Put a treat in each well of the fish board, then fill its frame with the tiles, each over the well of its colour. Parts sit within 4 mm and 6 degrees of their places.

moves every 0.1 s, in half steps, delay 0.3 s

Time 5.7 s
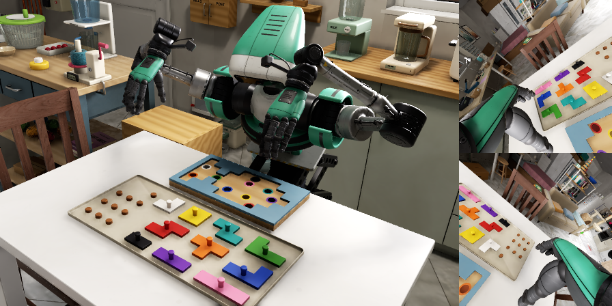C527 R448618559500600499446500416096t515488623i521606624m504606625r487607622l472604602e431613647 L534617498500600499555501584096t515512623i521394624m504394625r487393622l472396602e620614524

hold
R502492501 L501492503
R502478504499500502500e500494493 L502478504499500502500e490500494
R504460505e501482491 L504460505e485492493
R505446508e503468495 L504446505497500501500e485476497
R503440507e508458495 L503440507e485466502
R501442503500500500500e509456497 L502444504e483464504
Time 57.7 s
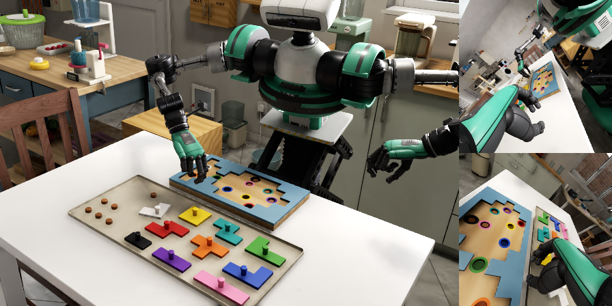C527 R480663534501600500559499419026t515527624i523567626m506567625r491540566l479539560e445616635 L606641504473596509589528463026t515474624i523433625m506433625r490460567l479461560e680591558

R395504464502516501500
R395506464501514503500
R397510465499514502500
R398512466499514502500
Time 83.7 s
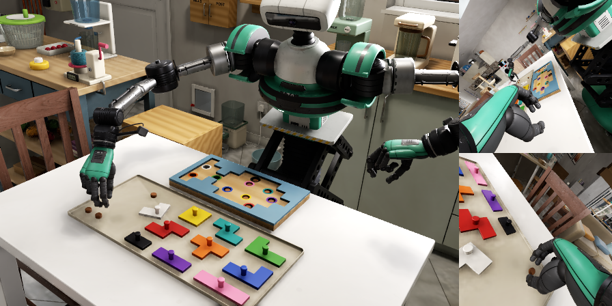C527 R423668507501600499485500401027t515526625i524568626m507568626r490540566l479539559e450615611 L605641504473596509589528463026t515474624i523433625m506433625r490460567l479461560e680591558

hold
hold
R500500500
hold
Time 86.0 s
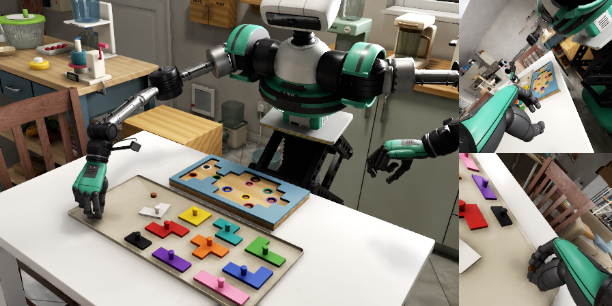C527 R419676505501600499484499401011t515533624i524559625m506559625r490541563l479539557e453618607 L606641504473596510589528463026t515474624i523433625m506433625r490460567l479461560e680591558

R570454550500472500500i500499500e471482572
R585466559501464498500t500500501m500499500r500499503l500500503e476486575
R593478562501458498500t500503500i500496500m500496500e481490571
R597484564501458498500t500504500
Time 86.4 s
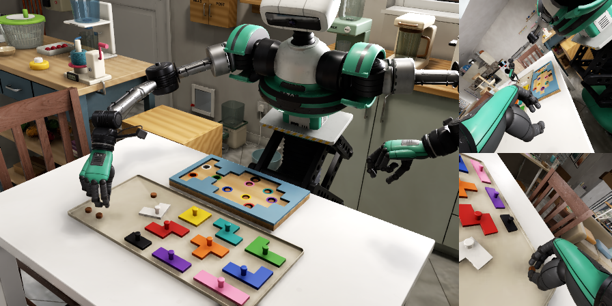C527 R427667510500600499495499400008t515535624i524558625m506558625r490541563l478539556e448615617 L606641504473596510589528463026t515474624i523433625m506433625r490460567l479461560e680591558

R597490564501458498500t500505500i500496500m500496500
R597490564501458498500i500495500m500496500
R576496551502466497500t500504500
R539496528t500502499i500499499m500499499l501500500
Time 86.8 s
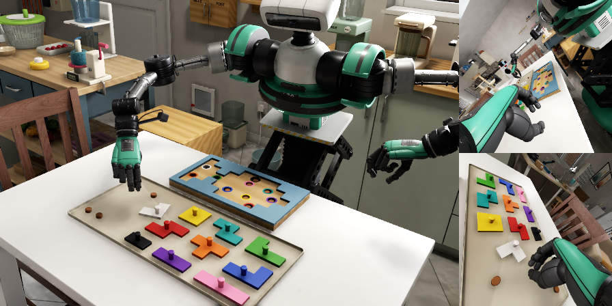C527 R444663521500600499519499402001t515538624i524554625m506554625r490540566l478539559e446614628 L605641504473596510589528463026t515474624i523433625m506433625r490460567l479461560e680592558

Rt500503499i499499499m500499499r500501499l501500499
Rt500503499r500501498l501500498
R500500500500500500500i500498500m500499500r500500498l500500498
R492498495t500499500i500501500m500502500r500500499
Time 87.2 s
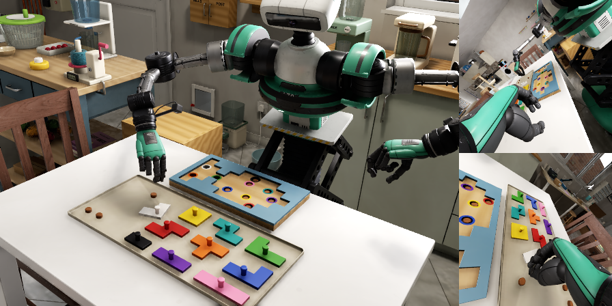C527 R456662530501600499537499407000t515541624i524551625m506552625r490540566l479539559e445614636 L606641504473596510589528463026t515474624i523433625m506433625r490460567l479461560e680592558

R480498487500502500500t500492501i501508501m501509501r500500501l500500501
R459500471500510500500t500486501i500514501m500514501r500500502l500500502
R440500459500522500500t500487500i500514500m500513500
R427500451500532500500m500507500
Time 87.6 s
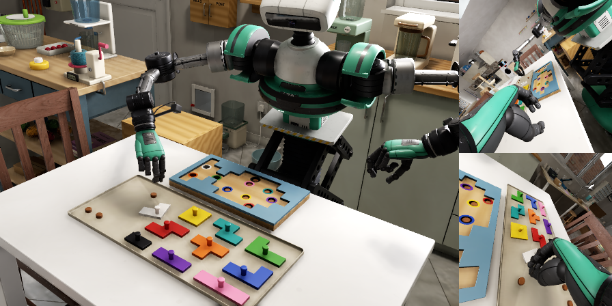C527 R455662529501600499537499407000t515541624i524552625m506553625r490540564l479539557e445614636 L606641504473596510589528463026t515474624i523433625m506433625r490460567l479461560e680592558

R424500449499536502500
R423504446499538502500i500501500
R421506445499540502500
R422512448499540502500e513496439
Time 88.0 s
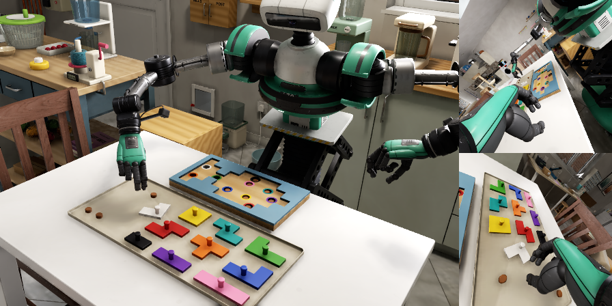C527 R443663521501600500521500402025t515527624i524567625m506567625r490540566l479539559e446615629 L605641504473596510589528463026t515474624i523433625m506433625r490460567l479461560e680592558

R425518450499538502500e517494437
R440528459499528502500
R459534471499516502500
R476530485
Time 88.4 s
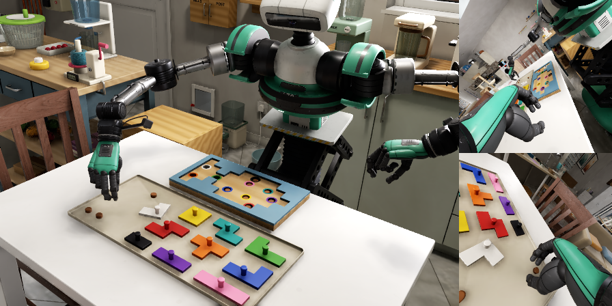C527 R425665509502600500491500400026t515526624i524568626m506567625r490540566l479539559e449615614 L605641504473596509589528463026t515474624i523433625m506433625r490460567l479461560e680591558

R490520494
R498508499
hold
hold
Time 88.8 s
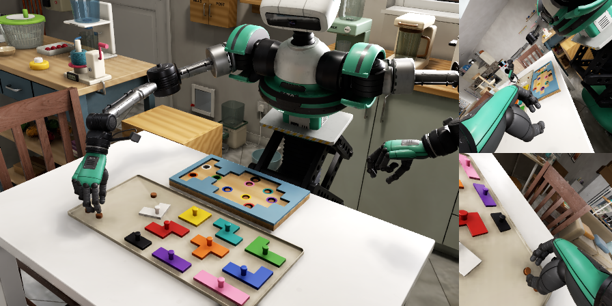C527 R420671505501600499484500401026t515526624i524568626m506567625r490540566l479539559e452616607 L605641504473596510589528463026t515474624i523433625m506433625r490460567l479461560e680591558

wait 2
R499508502
R501516503t500502500i500497500m500497500
R502524501t500505500i500494500m500495500
R500524500m500495500
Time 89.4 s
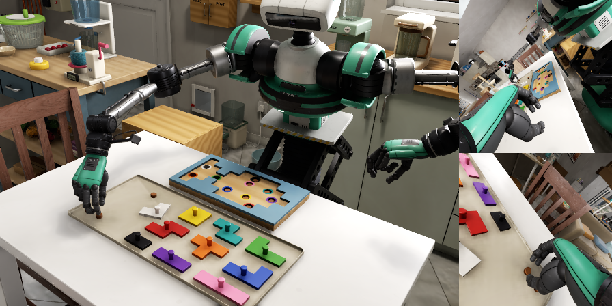C527 R420671505501600499484499401026t515526624i524568626m506567625r490540566l479539559e452616607 L606641504473596510589528463026t515474624i523433625m506433625r490460567l479461560e680591558

R500520500t500504500i500494500m500495500
R500512500t500503500i500494500m500495500
Rt500504500i500494500m500495500
Rt500499500i500497500m500499500
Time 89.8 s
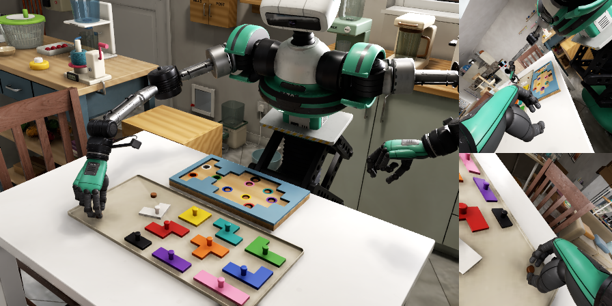C527 R419676505501600499484499401016t515531624i524562626m506562625r490540566l479539559e453619607 L605641504473596510589528463026t515474624i523433625m506433625r490460567l479461560e680591558

Rt500503499i499499499m500499499r500500499l500500499
R500500500502500501500r500500498l500500498
hold
Rr500501498
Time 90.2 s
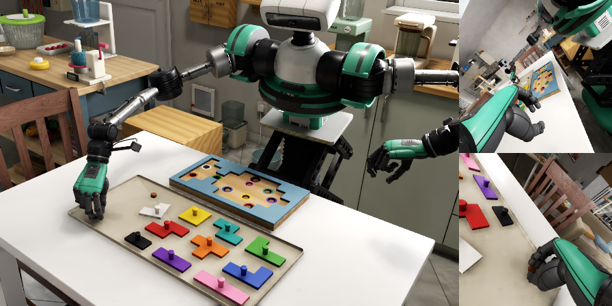C527 R419677505501600499484499401012t515531625i524557626m506559626r490540566l479539559e453619607 L606641504473596510589528463026t515474624i523433625m506433625r490460567l479461560e680591558

hold
hold
R502484501
R505468503
R522454517498492499500
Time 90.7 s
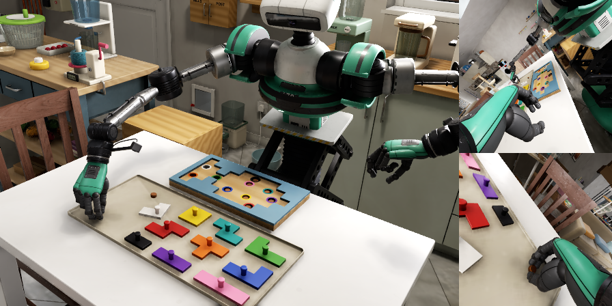C527 R419677505500600500484500401012t515532624i523558625m506559625r490541563l478539557e453619607 L606641504473596510589528463026t515474624i523433625m506433625r490460567l479461560e680591558

R548450533500484500500
R571456548500472500500
R586466558501464498500e477486573
R592478564501458498500e481488571
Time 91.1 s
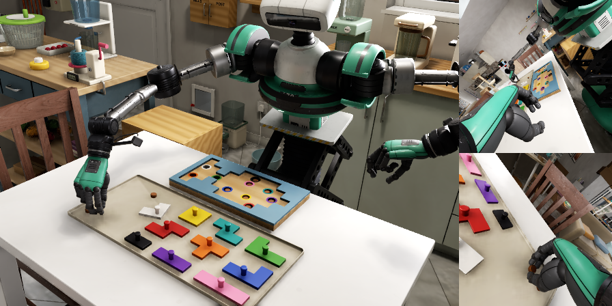C527 R421672506500600499486499401012t515532624i523558625m506559625r490541563l478539557e451617610 L606641504473596510589528463026t515474624i523433625m506433625r490460567l479461560e680591558

R595482563501458498500
R597490564501458498500
R597492564501458498500
R597496564501458498500
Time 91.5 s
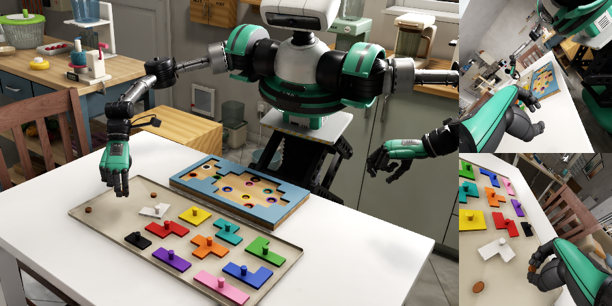C527 R439664518500600499512499401012t515532624i523558625m506559625r490541563l478539557e446614628 L606641504473596510589528463026t515474624i523433625m506433625r490460567l479461560e680592558

R597498564502458497500
R597500564502458497500
R597502564501458498500e500492533
R595504563501458498500e500492526
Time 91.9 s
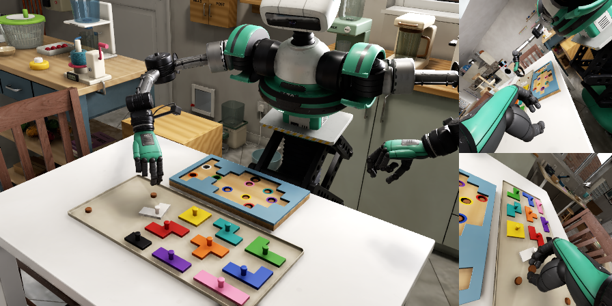C527 R459663531499600499540499408012t515532624i523558625m506559625r490541563l478539557e445614638 L606641504473596510589528463026t515474624i523433625m506433625r490460567l479461560e680592558

R595508563501458498500e500496522
R595514563501458498500
R592516561501460498500
R575520550501472498500
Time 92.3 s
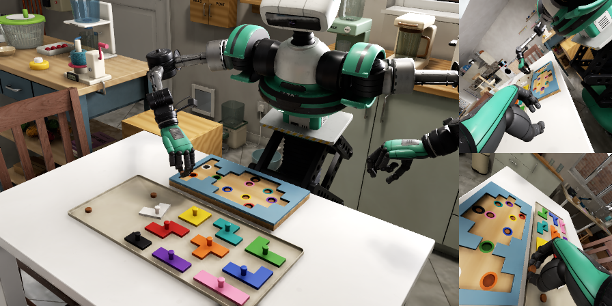C527 R478663544500600499565500424012t515532624i523558625m506559625r490541563l478539557e445613644 L606641504473596510589528463026t515474624i523433625m506433625r490460567l479461560e680592558

R554524537501486498500
R530522519501494498500
R513516509
R502508501
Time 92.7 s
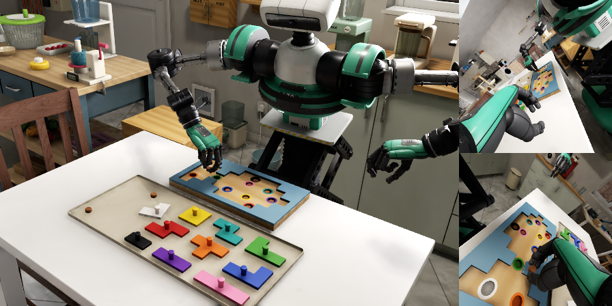C527 R494666554500600499580500440012t515532624i523558625m506559625r490541563l478539557e445614646 L606641504473596510589528463026t515474624i523433625m506433625r490460567l479461560e680592558

hold
hold
hold
R500500500
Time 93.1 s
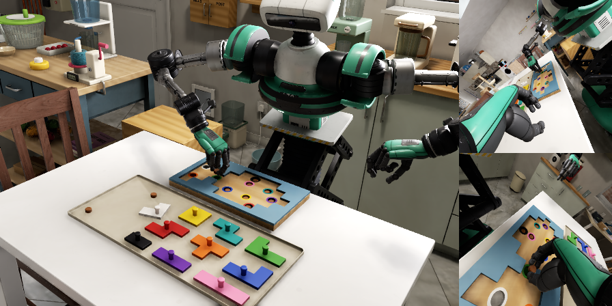C527 R498670557500600500582500442012t515532624i523558625m506559625r490541563l478539557e446615647 L605641504473596510589528463026t515474624i523433625m506433625r490460567l479461560e680592558

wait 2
R500504500
R502508501
R501512503
R499514502i500499500l500500499
R500512500t500501500m500499500
